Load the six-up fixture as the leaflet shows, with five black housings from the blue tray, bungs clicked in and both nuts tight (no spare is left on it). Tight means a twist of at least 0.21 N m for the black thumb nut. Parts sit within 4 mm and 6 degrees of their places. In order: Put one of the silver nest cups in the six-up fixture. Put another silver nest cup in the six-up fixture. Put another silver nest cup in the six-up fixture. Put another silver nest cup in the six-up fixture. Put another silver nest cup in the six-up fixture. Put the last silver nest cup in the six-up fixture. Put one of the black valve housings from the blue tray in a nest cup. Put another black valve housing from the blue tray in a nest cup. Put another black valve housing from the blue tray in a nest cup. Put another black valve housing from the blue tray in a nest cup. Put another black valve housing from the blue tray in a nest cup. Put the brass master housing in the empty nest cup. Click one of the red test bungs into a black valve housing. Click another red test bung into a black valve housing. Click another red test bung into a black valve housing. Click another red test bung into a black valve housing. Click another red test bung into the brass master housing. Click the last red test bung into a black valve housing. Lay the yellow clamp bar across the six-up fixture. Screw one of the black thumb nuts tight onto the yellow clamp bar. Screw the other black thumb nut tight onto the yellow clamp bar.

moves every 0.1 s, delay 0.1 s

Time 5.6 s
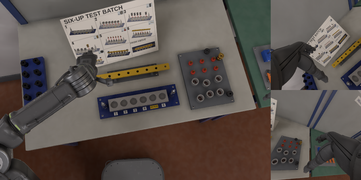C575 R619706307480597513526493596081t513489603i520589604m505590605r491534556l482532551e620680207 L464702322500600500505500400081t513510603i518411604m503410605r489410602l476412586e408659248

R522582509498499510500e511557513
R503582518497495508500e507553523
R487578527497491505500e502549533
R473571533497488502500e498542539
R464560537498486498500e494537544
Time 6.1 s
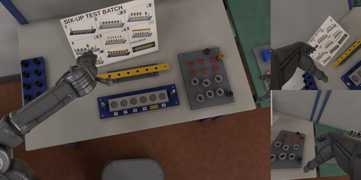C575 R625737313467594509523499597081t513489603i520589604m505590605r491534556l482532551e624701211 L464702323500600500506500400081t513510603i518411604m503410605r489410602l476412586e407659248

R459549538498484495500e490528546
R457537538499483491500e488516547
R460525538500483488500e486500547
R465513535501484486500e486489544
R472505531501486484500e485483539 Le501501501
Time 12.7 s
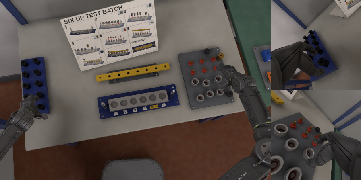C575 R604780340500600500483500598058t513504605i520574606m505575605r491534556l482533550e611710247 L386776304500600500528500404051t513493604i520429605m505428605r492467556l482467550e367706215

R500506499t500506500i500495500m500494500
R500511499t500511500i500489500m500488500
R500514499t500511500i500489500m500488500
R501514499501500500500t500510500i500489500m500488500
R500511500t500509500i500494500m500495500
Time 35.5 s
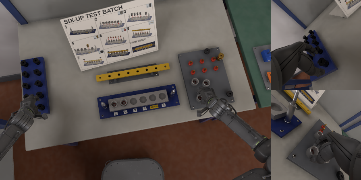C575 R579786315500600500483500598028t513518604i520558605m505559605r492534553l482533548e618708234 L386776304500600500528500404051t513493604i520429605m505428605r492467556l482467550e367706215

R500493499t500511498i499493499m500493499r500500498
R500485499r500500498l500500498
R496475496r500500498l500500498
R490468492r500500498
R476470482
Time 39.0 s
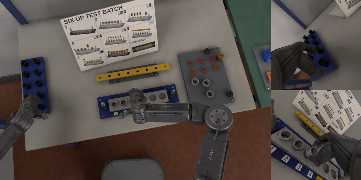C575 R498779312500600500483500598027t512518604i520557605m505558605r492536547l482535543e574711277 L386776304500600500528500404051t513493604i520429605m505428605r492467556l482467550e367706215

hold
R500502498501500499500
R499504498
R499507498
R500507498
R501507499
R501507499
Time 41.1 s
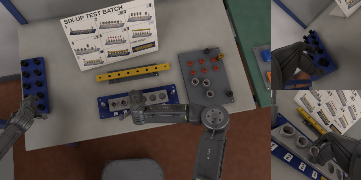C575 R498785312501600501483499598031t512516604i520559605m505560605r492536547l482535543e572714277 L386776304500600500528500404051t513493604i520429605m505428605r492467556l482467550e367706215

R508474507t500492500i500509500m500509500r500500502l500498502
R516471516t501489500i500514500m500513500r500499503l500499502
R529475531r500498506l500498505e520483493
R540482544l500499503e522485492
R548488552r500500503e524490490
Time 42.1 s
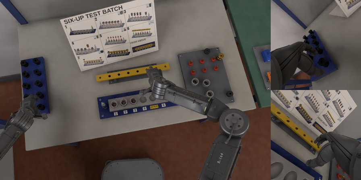C575 R524773338501600500482500598058t513504604i520574605m505574605r492534555l482533550e587705270 L386776304500600500528500404051t513493604i520429605m505428605r492467556l482467550e367706215

R577500512
R578502501
R578503491500500500500
R576505485
R571506483
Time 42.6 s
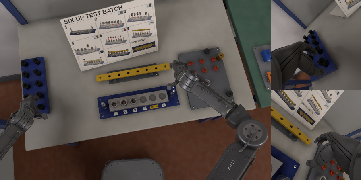C575 R551774342500600501483499599058t513504604i520574605m505574605r492534555l482533550e599706261 L386776304500600500528500404051t513493604i520429605m505428605r492467556l482467550e367706215

R563509483e528502470
R547513487
R531516491
R516514495
R507508497
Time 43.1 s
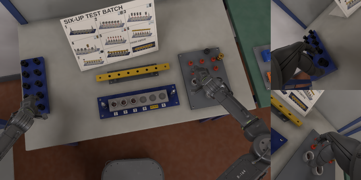C575 R573778336500600501483499599058t513504604i520574605m505574605r492534555l482533550e609707250 L386776304500600500528500404051t513493604i520429605m505428605r492467556l482467550e367706215

hold
hold
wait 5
R499499499
hold
hold
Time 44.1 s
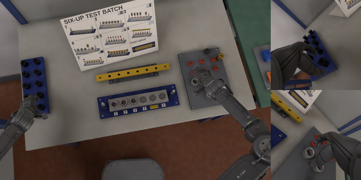C575 R575780336500600500483500599058t513504604i520574605m505574605r492534555l482533550e609708250 L386776304500600500528500404051t513493604i520429605m505428605r492467556l482467550e367706215

R499500499500500501500
hold
hold
hold
R500505500t500507500i500493500m500494500
R500510500t500513500i500488500m500489500
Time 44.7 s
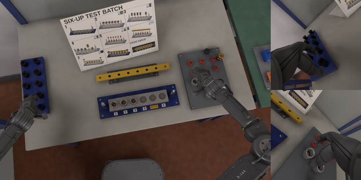C575 R575780336499600500483500599058t513504604i520574605m505574605r492534555l482533550e609708250 L386776304500600500528500404051t513493604i520429605m505428605r492467556l482467550e367706215

R500514500t500513500i500487500m500488500
R499514500500500499500t500512500i500488500m500488500
R500511499t500501500i500499500m500499500
R500508499t500506499i499498500m500498499r500500499l500500499
R501504499500500500500t501507499i499497500m500498499r500500498l500500498
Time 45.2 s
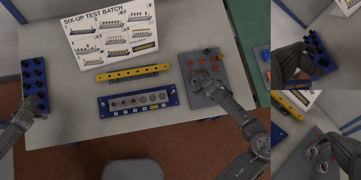C575 R574785336500600500483500599030t513517604i520560605m505560605r492534555l482533550e608710251 L386776304500600500528500404051t513493604i520429605m505428605r492467556l482467550e367706215

Rt501509498i499495499m500495498
R500500499t501509498i500494499m500495499r500500497l501500498
Rt501511498i500493499m500494499l501500498
Rt501512498r500500498
R500499499t501513497i499492498m500494498r500500498l500500498
R500493499t501515496i499491498m500493498r500500498l500500498
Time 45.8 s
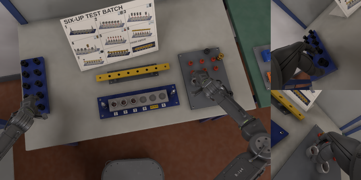C575 R575786336500600500483500599028t513519604i520560605m505559605r492534551l483533547e608710251 L386776304500600500528500404051t513493604i520429605m505428605r492467556l482467550e367706215

R499486499t501517496i499490498m500492498r500500498
R496475500r499500498l500501498
R490467502
R473468507t502517496r500501498e492487512
R455474513e480487523
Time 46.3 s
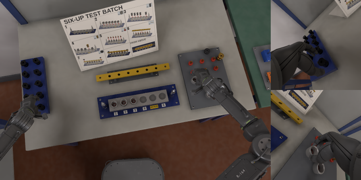C575 R573778337500600500483500599027t512519604i521559606m506559605r491534549l482534544e609708251 L386776304500600500528500404051t513493604i520429605m505428605r492467556l482467550e367706215

R441482517
R433489518
R430492514r499501499l500501499
R428494506
R429496493e466497526
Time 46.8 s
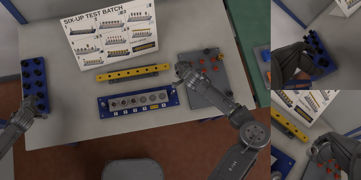C575 R549772343500600500483500599027t512520604i521559606m506559605r492535547l482535543e599705262 L386776304500600500528500404051t513493604i520429605m505428605r492467556l482467550e367706215

R432499480
R439500466
R445502455
R452503447t503518495i498490497m499492497r500501500
R457505444e488503507
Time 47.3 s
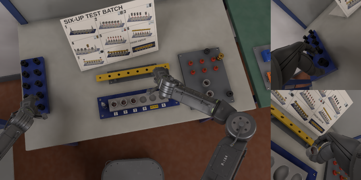C575 R524772333500600500483500599027t513520604i521559606m506559605r491535547l482535543e589705269 L386776304500600500528500404051t513493604i520429605m505428605r492467556l482467550e367706215

R463507447
R468509453
R478513466
R487515479
R495513489
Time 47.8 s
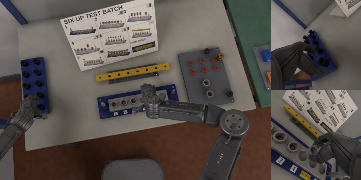C575 R510777315500600500483500599027t514519604i520559605m505558605r491536547l482535543e584708272 L386776304500600500528500404051t513493604i520429605m505428605r492467556l482467550e367706215

hold
R500503498
hold
Rt500518495
hold
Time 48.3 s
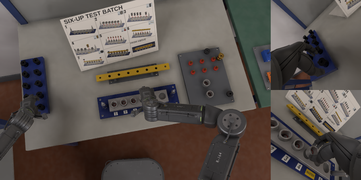C575 R510779314500600500483500599027t514520604i520559605m505559605r491536547l482535543e583709272 L386776304500600500528500404051t513493604i520429605m505428605r492467556l482467550e367706215

hold
hold
R502499499
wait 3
R501502498
R501505498499500501500
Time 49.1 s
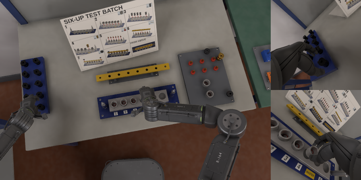C575 R510779314500600500483500599027t513520604i520559605m505559605r491536547l482535543e584709272 L386776304500600500528500404051t513493604i520429605m505428605r492467556l482467550e367706215

R501507498
R501507499
R501507499
R501506499
R501507499
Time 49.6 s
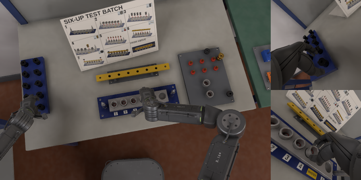C575 R510782314499600499483501599027t513520604i520559605m505559605r491536547l482535543e584711272 L386776304500600500528500404051t513493604i520429605m505428605r492467556l482467550e367706215

R501507499
R501507499
R501507499
hold
hold
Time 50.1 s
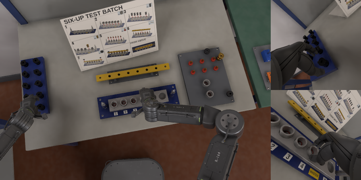C575 R510785314499600499483501599027t513520604i520559605m505559605r491536547l482535543e583713272 L386776304500600500528500404051t513493604i520429605m505428605r492467556l482467550e367706215

hold
Rt501513497i499492499m500494499
R501500499t500504499i499497499m500498499
R501499499t500499500i500501500m500501500
R501498499t500499500i500501500m500501500e499495501
R501491499t500499500i500502500m500502500
R502482500t500498500i500502500m500502500
R509474507500501500500t500494500i500505500m500506500r500499501l500499501
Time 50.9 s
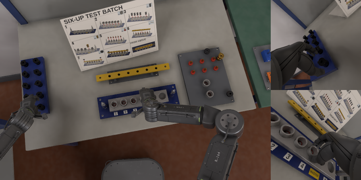C575 R510784314499600499483501599031t513517604i520561605m505560605r491536547l482535543e583712272 L386776304500600500528500404051t513493604i520429605m505428605r492467556l482467550e367706215

R518472516500503500500t500489500i500511500m500511500
R531476530500505500500t500488500i500512500m500512500r500498505l500498504
R543482542500506500500r500499504
R551488550500508500500e514491491
R556492552500508500500r500500502l501500504e511493493
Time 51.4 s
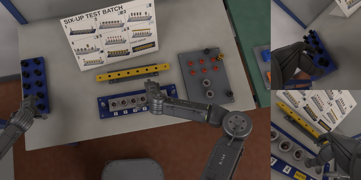C575 R519775324499600499488501599056t512505604i520574605m505574605r492534551l482533546e589706269 L386776304500600500528500404051t513493604i520429605m505428605r492467556l482467550e367706215

R560494548501509500500e512496492
R565495542501509500500r500500502e513498491
R570497532501510499500r500500502
R575499521501510499500
R577500508501509499500r500500502
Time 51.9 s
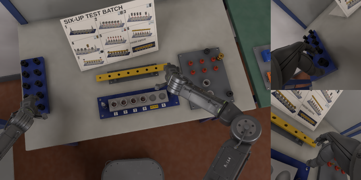C575 R541773340499600498499502600058t512504604i520574605m505574605r492534554l482533550e593705266 L386777304500600500528500404051t513493604i520429605m505428605r492467556l482467550e367706215

R578502497501509500500e532500470
R577503487501509500500
R576504481501509500500
R570506479501508499500
R563509480500507499500
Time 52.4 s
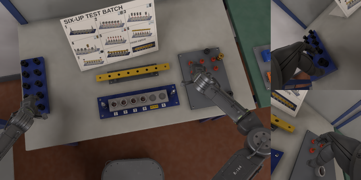C575 R571774340499600500511500599058t512504604i520574605m505574605r492534555l482533550e606705255 L386776304500600500528500404051t513493604i520429605m505428605r492467556l482467550e367706215

R547513485
R531517490
R516514494
R507508497500501500500
hold
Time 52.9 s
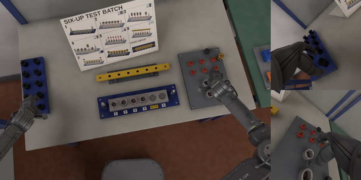C575 R589779334500600500517500599058t512504604i520574605m505574605r492534555l482533550e612708246 L386776304500600500528500404051t513493604i520429605m505428605r492467556l482467550e367706215

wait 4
R499499499
hold
hold
hold
R498505499t500504500i500497500m500497500
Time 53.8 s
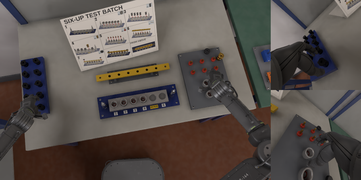C575 R589780334500600500518500598058t512504604i520574605m505574605r492534555l482533550e612708246 L386776304500600500528500404051t513493604i520429605m505428605r492467556l482467550e367706215

R497511500t500509500i500492500m500492500
R498515500t500513500i500488500m500488500e495504507
R499514500t500512500i500488500m501488500e495503508
R500512499501500499500t500511500i500490500m501490500
R500508499t500503500i499498500m500499500
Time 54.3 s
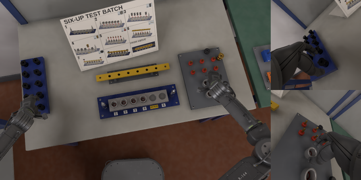C575 R588784334500600500518500598036t512515604i520564605m505563605r492534555l482533550e611709247 L386776304500600500528500404051t513493604i520429605m505428605r492467556l482467550e367706215

Rt501509498i499496499m500496499r500500498l500500498
R500502499500500500500t501515496i499494498m499493497
Rt501516496i499492498r500500497
R500500499t501513497m500492498l501500498
Rt500510498i500494499m500493499r500500498
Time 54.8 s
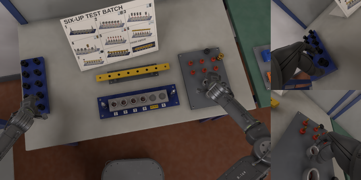C575 R588786334500600500518500598027t513520604i520559605m505560604r492534553l482533548e611710248 L386776304500600500528500404051t513493604i520429605m505428605r492467556l482467550e367706215

R500499499r500500498l501500498
R500493499r500500498l500500498
R499485499r500500498
R496474501500499500500i499495499m500494498r500500498l500500498
R489467503r500500498
R473469509500498500500r500501498l500501498
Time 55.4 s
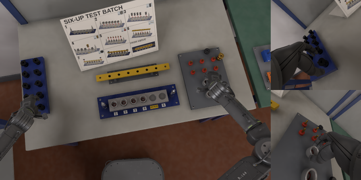C575 R588782335500600500517500598027t513519604i520558605m505560605r492534550l482533545e611709247 L386776304500600500528500404051t513493604i520429605m505428605r492467556l482467550e367706215

R455475515500497500500e483491523
R441483520500496500500e473492534
R434489522500495500500e468494537
R430493518500495500500r500501499l500501499e464496538
R428495510500495500500
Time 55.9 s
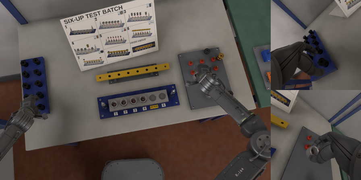C575 R572773341501600500514500599027t513519604i520558605m505560605r492535548l482534543e605705255 L386776304500600500529500404051t513493604i520429605m505428605r492467556l482467550e367706215

R429496497501495500500
R431498484501495501500t500512497m500493498r499501499
R436500470501495501500t501514497i499494499e482499514
R441502459500495501500t501516496i499493498m500492497
R447504450500496500500i499492498m500491497
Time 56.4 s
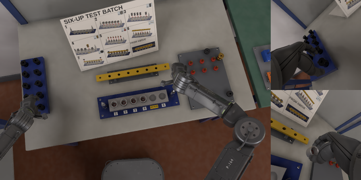C575 R544772340501600500507499600027t513519604i520558605m505560605r491536547l482535542e594705265 L386776304500600500528500404051t513493604i520429605m505428605r492467556l482467550e367706215

R452505446500496500500
R459507448500496500500
R466510455
R476514467499498501500e489508507
R486516480e492508505
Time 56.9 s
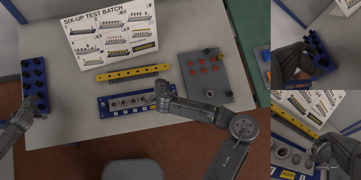C575 R525775321501600501502499600027t513519604i520558605m506559605r491536547l482535542e591706268 L386776304500600500528500404051t513493604i520429605m505428605r492467556l482467550e367706215

R494513489e496504503
Rt501511497i499496499m499494498e496504502
hold
R501500499500499500500
hold
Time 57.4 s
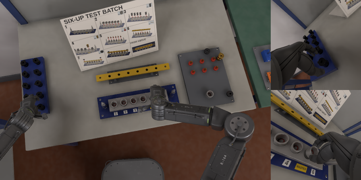C575 R521779316500600500501500600027t513519604i520558605m505559605r491536547l482535542e589708269 L386776304500600500528500404051t513493604i520429605m505428605r492467556l482467550e367706215

R501499499
R501500499500500500500
R500501499500500499500
R500503499
R500505498
R501507499501500499500
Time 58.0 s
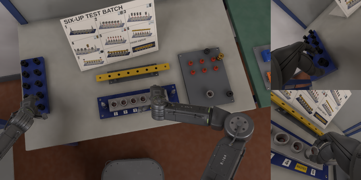C575 R521780316501600500500500600027t513519604i519559605m505559605r491536547l482535542e589708269 L386776304500600500528500404051t513493604i520429605m505428605r492467556l482467550e367706215

R501507499
R501507499
R501507499t500511498
R501507499
R501507499
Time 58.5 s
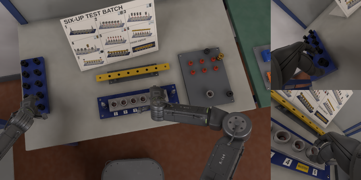C575 R521782316502600501500499600027t513519604i519558605m505559605r491536547l482535542e588710269 L386776304500600500528500404051t513493604i520429605m505428605r492467556l482467550e367706215

R501507499
hold
Rt500513497
R501501499t499512497
hold
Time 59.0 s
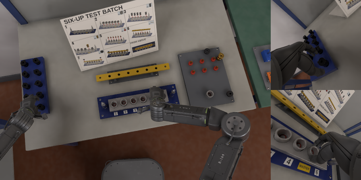C575 R521785316502600501500499600027t512519604i520558605m505559605r491536547l482535542e588712270 L386776304500600500528500404051t513493604i520429605m505428605r492467556l482467550e367706215

Rt500514497i500494499m500493498
Rt500516496m500492497
Rt500513497i500495499m500493498
Rt500504499i499498499m500498499
R501500499t500499500i499501500m500501500
R501499499t500499500i499502500m500502500
R501498499t500498500i500502500m500502500
R501491499t500498500i500503500m500502500
R501482499t500494500i500506500m500505500r500499501l500500501
R504470496500500499500t500489500i500511500m500511500l500499503e505482498
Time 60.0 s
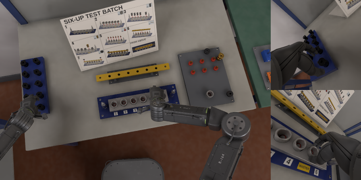C575 R521784316502600501500499600033t512516604i519561605m505562605r491536547l482535542e588711270 L386776304500600500528500404051t513493604i520429605m505428605r492467556l482467550e367706215

R511463492t500489500i500512500m500511500r500500504l501497504e512478492
R526464483500500497500i501509500r500499503l500499504e524477483
R542471474500500496500m500504500r500499506e538481471
R555480466500500496500l500500501
R563486463499500496500r500500503l501500501
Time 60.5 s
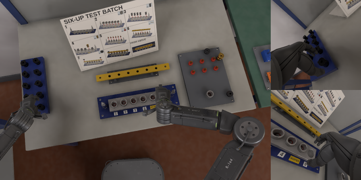C575 R532771310505600502500498600057t512505604i520574605m505574605r491534553l481534547e599703262 L386776304500600500528500404051t513493604i520429605m505428605r492467556l482467550e367706215

R567492466499500495500r500500502l501500501
R570494473499500495500l501500501
R572497485499500494500l500500501
R573499499499500494500r500500501l500500501
R570502514499500494500l500500501
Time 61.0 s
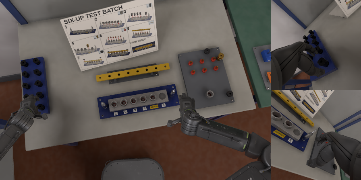C575 R556768301511599501499499600058t512504604i520575605m505574605r491534555l482533548e614704243 L386776304500600500528500404051t513493604i520429605m505428605r492467556l482467550e367706215

R567504527500500495500
R564507536500500495500
R561509541500500495500l500500501e500498500 Le500501501
R554514539500501495500e496498509
R545519535501501496500e494498514
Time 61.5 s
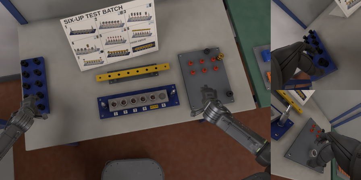C575 R584771314518598499499501600058t512504604i520575605m505574605r491534556l482533550e619705232 L386776304500600500528500404051t513493604i520429605m505428605r492467556l482467550e367706215

R530523523501500497500
R517525513
R507519504
R502511501501500499500
hold
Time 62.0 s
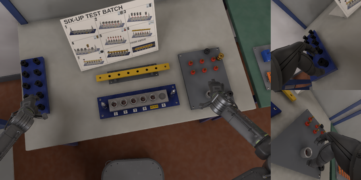C575 R592779320520598500499500600058t512504604i520575605m505574605r491534556l482533550e617706236 L386776304500600500528500404051t513493604i520429605m505428605r492467556l482467550e367706215

hold
hold
hold
R500505499t500507500i500493500m500494500
R499511498t500513500i500488500m500489500
R499514498t500513500i500487500m500488500
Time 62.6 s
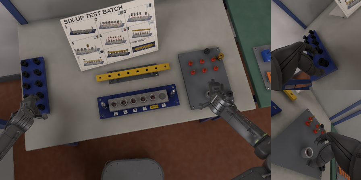C575 R591781320521598500499500600052t512507604i520571605m505572605r491534556l482533550e617706237 L386776304500600500528500404051t513493604i520429605m505428605r492467556l482467550e367706215

R500514498500501500500t500511500i500488500m500488500
R500511499t501501500i500499500m500499500
R500508499t501506500i499498500m500498500r500500498l501500499
Rt501507499l501500498
Rt501509498i499495499m500496499r500500497
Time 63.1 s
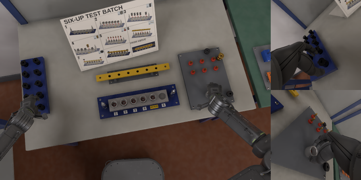C575 R591785320521598500500500600032t513517604i520561605m505562605r491534555l482533550e616708238 L386776304500600500528500404051t513493604i520429605m505428605r492467556l482467550e367706215

Rt501510498i500493499m500495499l500500498
Rt501510498i500492499m500494499r500500498l500500498
Rt501511498r500500498
R500499499t501513497i499491498m500494498r500500498l500500498
R500493499t501515496i499491498m500493498r500500498
R500485499t502517496i499490498m500492498r500500498l501501498
R500472499500499500500
